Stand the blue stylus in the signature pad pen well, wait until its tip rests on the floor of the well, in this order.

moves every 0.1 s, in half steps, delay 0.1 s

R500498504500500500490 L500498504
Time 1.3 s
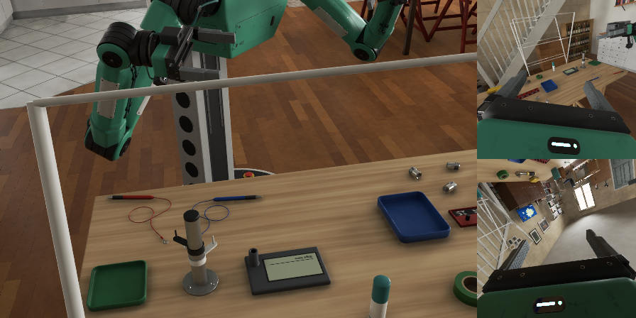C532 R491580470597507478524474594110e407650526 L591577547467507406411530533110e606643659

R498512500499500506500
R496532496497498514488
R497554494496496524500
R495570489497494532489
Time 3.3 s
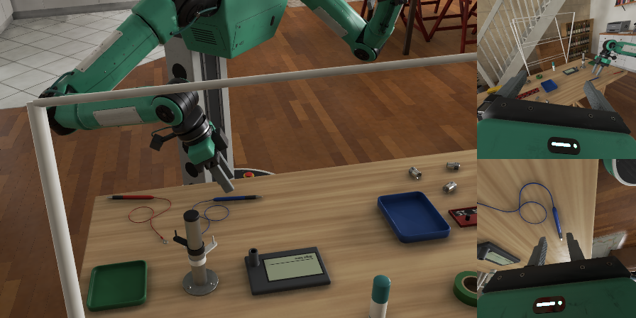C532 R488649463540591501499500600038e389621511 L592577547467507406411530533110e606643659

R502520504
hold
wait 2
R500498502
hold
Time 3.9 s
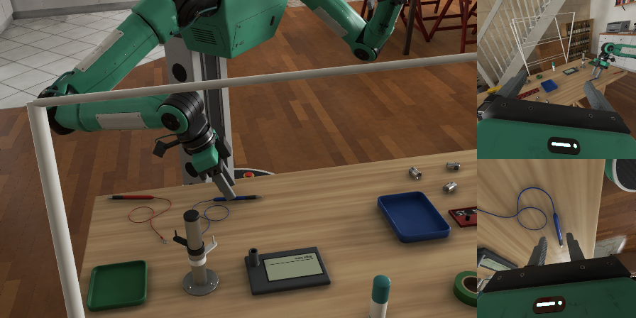C532 R488653463539592501498500600038e389620510 L592577547467507406411530533110e606643659

R500496504
hold
hold
R500496502500500500494
R500500504
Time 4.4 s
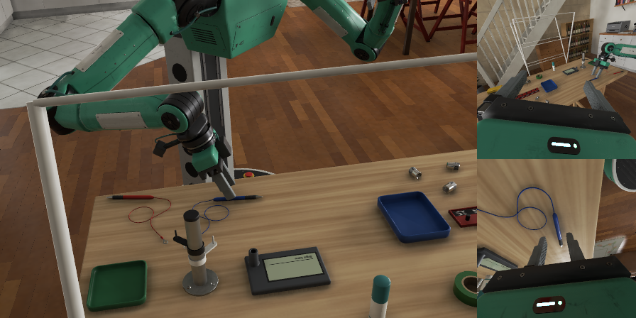C532 R488653464539592501498500600032e389620510 L592577547467507406411530533110e606643659

R497504506
R497508508500500500495
R497508508
R499508508500500500494
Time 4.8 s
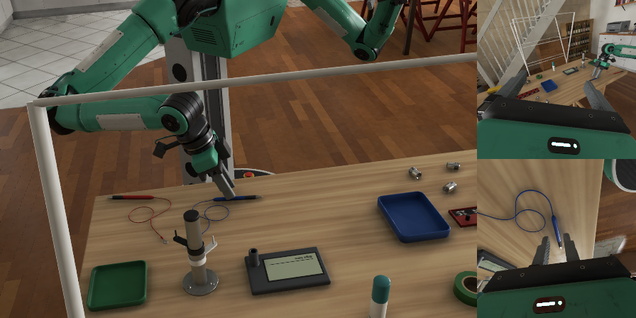C532 R488655464539592501498500600027e389621511 L591577547467507406411530533110e606643659

R499508506
R500508504
R498508504
R498506504
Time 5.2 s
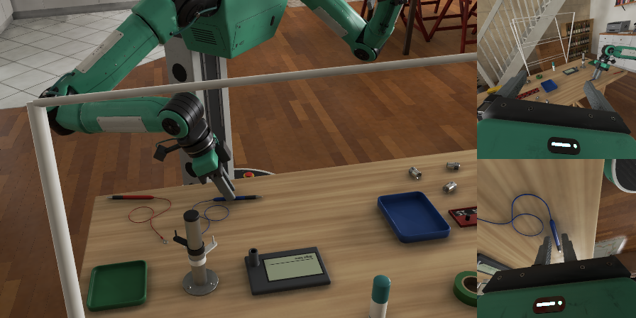C532 R487657465539592501498500600021e388622512 L592577547467507406411530533110e606643659

R500504502
R500504502
R500504502
R500504502
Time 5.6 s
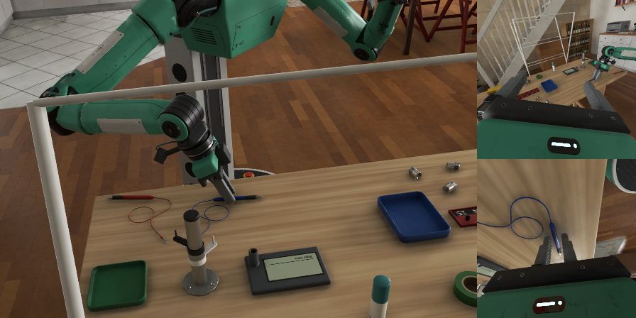C532 R487658465539592501498500600021e388622513 L592577547467507406411530533110e606643659

R500504502
R500498502
hold
hold
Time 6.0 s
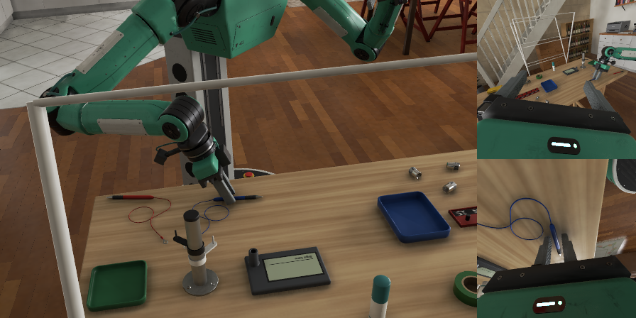C532 R488659465539592501498500600021e388622513 L592577547467507406411530533110e606643659

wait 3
R500498504500500500479
hold
hold
R500496502
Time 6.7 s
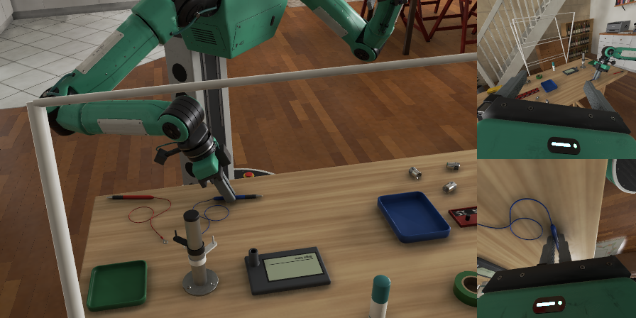C532 R488659465539592501498500600008e388622513 L592577547467507406411530533110e606643659

hold
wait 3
R500482502
R500468500496498502500
R501460494487494507500
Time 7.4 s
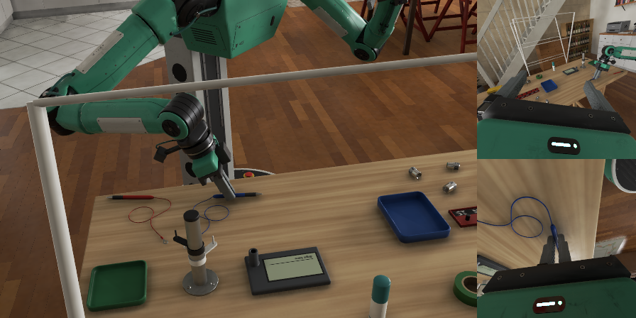C532 R488656465538592500497501600008e388621512 L591577547467507406411530533110e606643659

R501458490481490510500
R501456486475486514500
R502454480472484515500
R505452474472484517500
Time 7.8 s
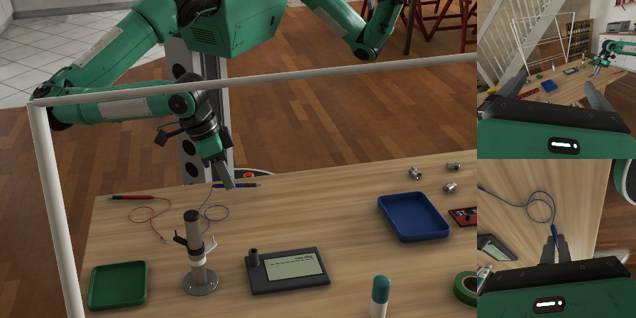C532 R488646461530595487486517598008e389613505 L592577547467507406411530533110e606643659

R505454470472484517500
R507458467472484519500
R508462465472484519500
R510464463474484522500
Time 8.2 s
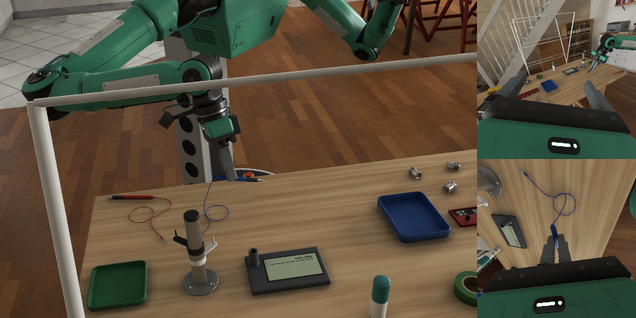C532 R489638454519594471471534589008e392602496 L592577547467507406411530533110e606643659

R510466461474486523500
R510468459476486524500
R510470459478486524500
R510472459478486524500
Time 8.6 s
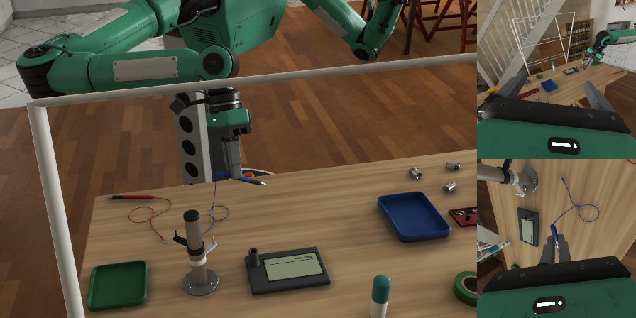C532 R491632445508590457457542580008e396589489 L592577547467507406411530533110e606643659

R510474457477486526500
R510478457479486528500
R512480457479486528500
R510482457481488528500e561424474
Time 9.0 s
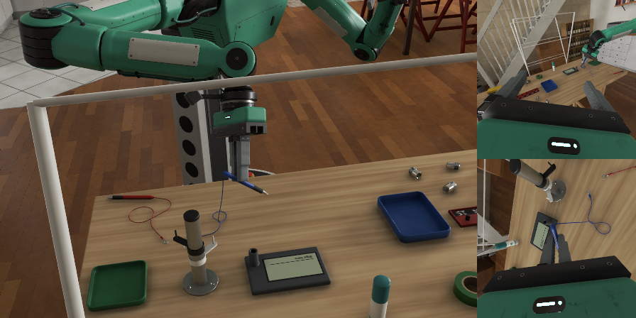C532 R494627434494581441438543565008e408564480 L592577547467507406411530533110e606643659

R510484459481488528500e562432478
R510488461483488530500e570436479
R510488463483490530500
R509492467483492530500
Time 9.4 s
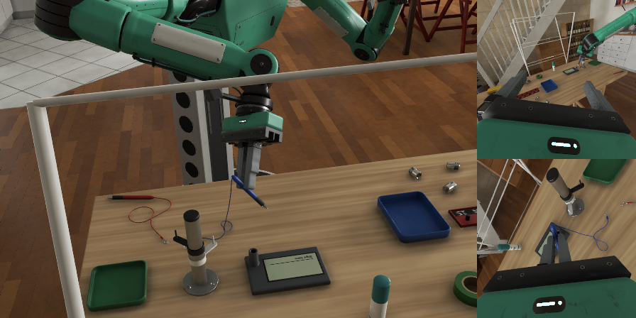C532 R496625424482570431423535554008e421551476 L592577547467507406411530533110e606643659

R509494469485492533500
R509496469485492533500
R507500473487492533500
R504502478486494535500
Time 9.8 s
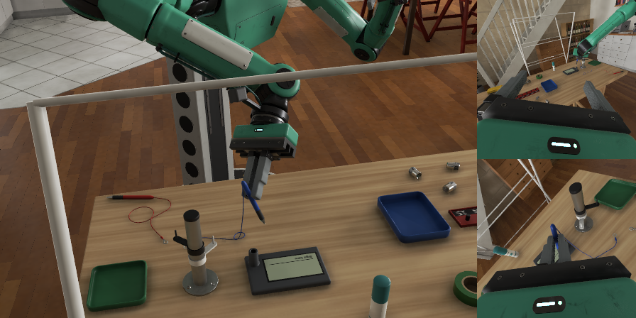C532 R498625417471556422413519546008e438543473 L592577547467507406411530533110e606643659

R504502482487496533500
R503504488489496529500
R501506494491498525500
R500508498494500516500
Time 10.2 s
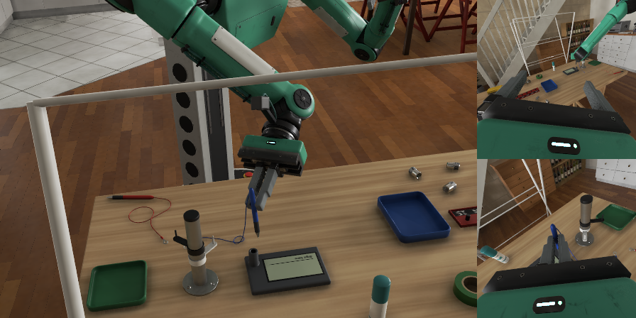C532 R499627413463543417410504543008e449541472 L592577547467507406411530533110e606643659

R500510500497500508500
hold
hold
R500496502
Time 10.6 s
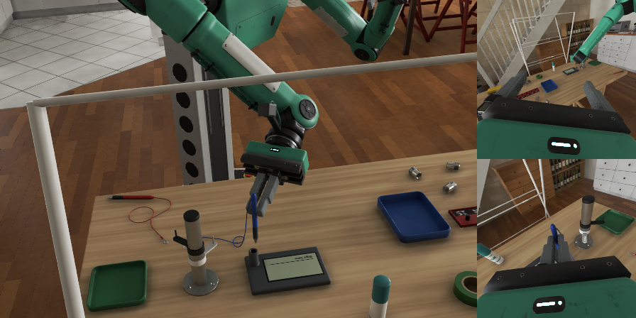C532 R499629413460539417410500543008e455541471 L592577547467507406411530533110e606643659

hold
hold
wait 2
R498500504
R496504502
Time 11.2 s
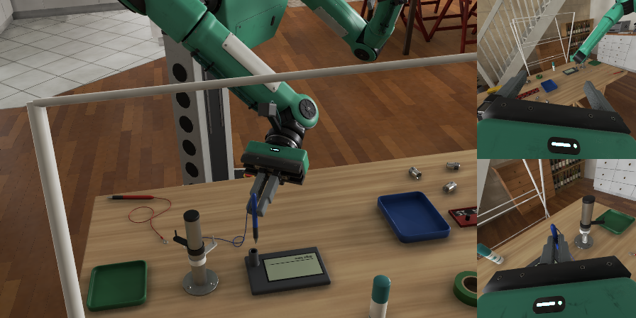C532 R499629413461539417410500543008e455542471 L592577547467507406411530533110e606643659

R494506501
R494506501
R494508501e500512496
R496508502
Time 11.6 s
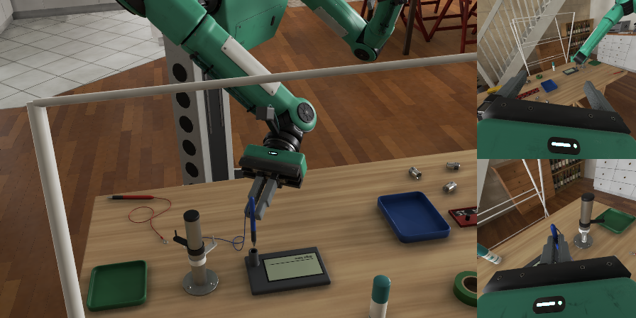C532 R498631413461539417410500543008e455542471 L592577547467507406411530533110e606643659

R498508502
R500506502
R500506502
R500506502
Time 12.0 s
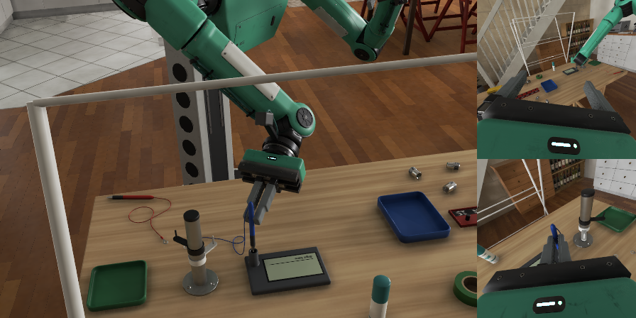C532 R497633412461539417410500543008e455544470 L592577547467507406411530533110e606643659

R500506504
R500506504
R500508502
R500508502
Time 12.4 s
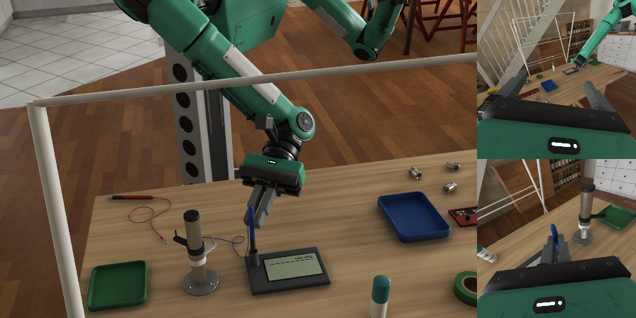C532 R497635412460539417410500543008e457545470 L592577547467507406411530533110e606643659

R500506502
R500506502
R500508504
R502508504
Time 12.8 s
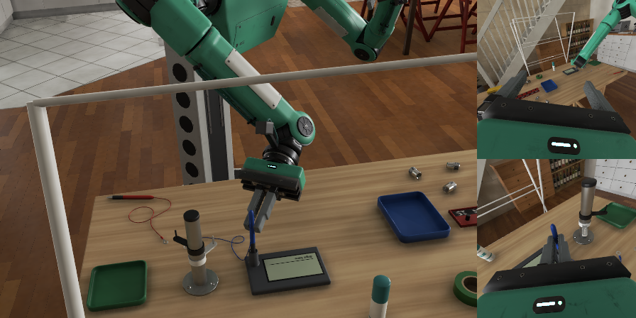C532 R497637412460539417410500543008e457546470 L592577547467507406411530533110e606643659

R502506502
R500504502
R500502504e518494502
R500502504e526488505
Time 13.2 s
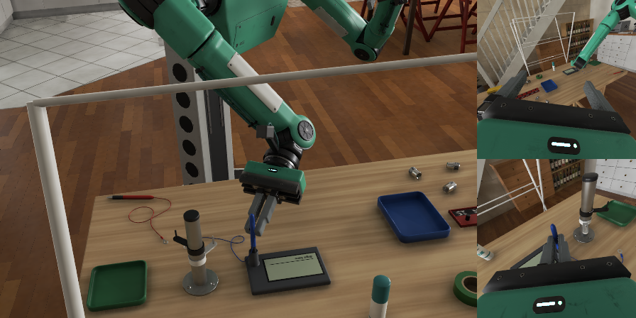C532 R497639412461539417410500543008e460547470 L591577547467507406411530533110e606643659

R500502502e522494502
R500504502e512498501
R500498502e500502500
hold
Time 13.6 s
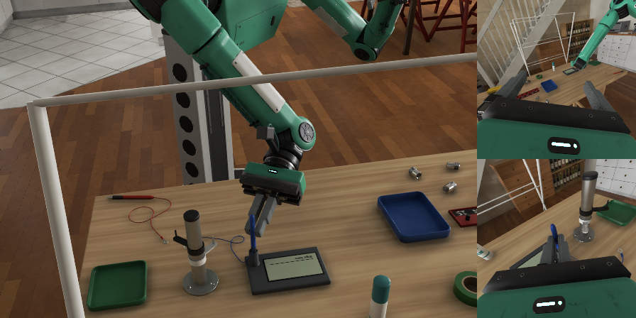C532 R498640412460538417410500543008e462546470 L592577547467507406411530533110e606643659

hold
hold
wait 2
R498498502500500500528
hold
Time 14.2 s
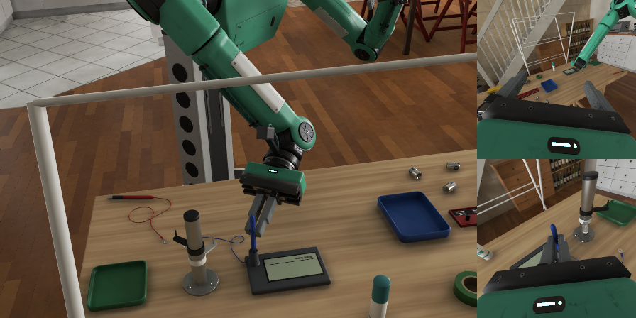C532 R498640412460539417410500543010e462546470 L592577547467507406411530533110e606643659

hold
R500496504
R503494508502500498500
R508492521506500497500
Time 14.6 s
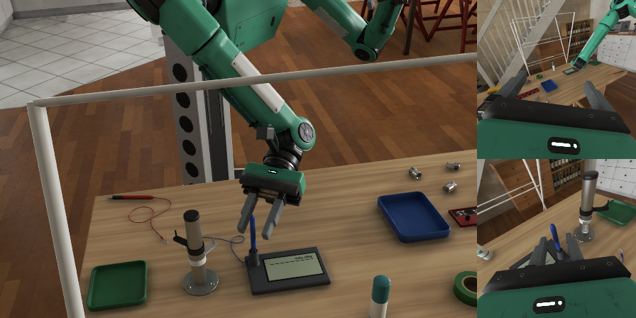C532 R498640413460539417410500543036e461545470 L592577547467507406411530533110e606643659

R514488538513500493500
R523482555521500490500
R528476563525500488500
R526468561527500487500
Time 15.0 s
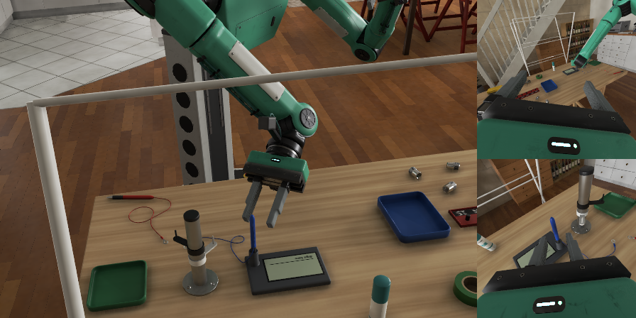C532 R501638420463549421410500543036e458542471 L592577547467507406411530533110e606643659

R523464553527500487500e459482508
R516464540523500488500e461488506
R511468527519500490500e469490507
R508474519515500493500e477494506
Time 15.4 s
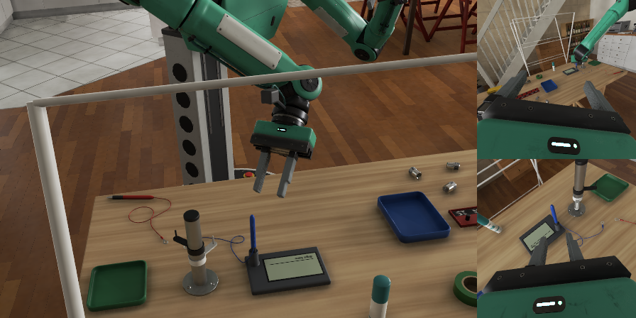C532 R506630431469568434409501543036e447537473 L591577547467507406411530533110e606643659

R505480513510500497500
hold
hold
hold
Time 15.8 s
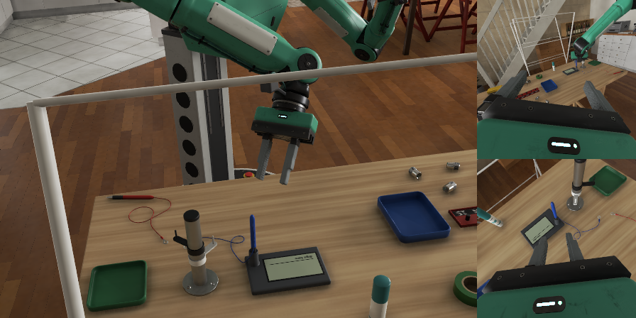C532 R507627433471573438409500542036e445537474 L592577547467507406411530533110e606643659

hold
hold
R498496502
hold
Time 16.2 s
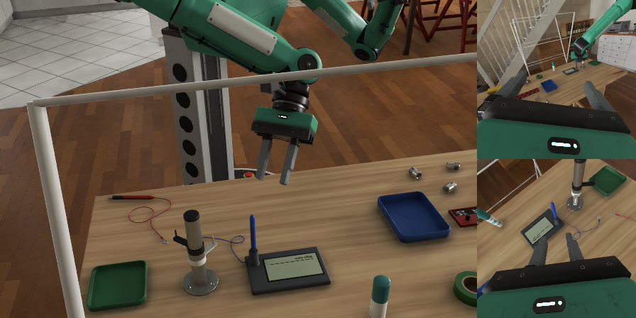C532 R507627433471573438409500542036e445537474 L592577547467507406411530533110e606643659

hold
hold
hold
hold
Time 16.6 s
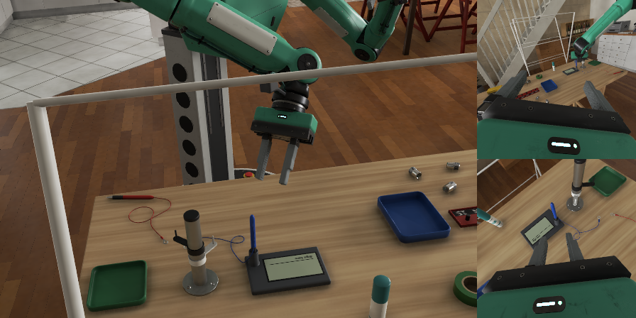C532 R507627433471573438409500542036e445537474 L592577547467507406411530533110e606643659

hold
hold
hold
hold
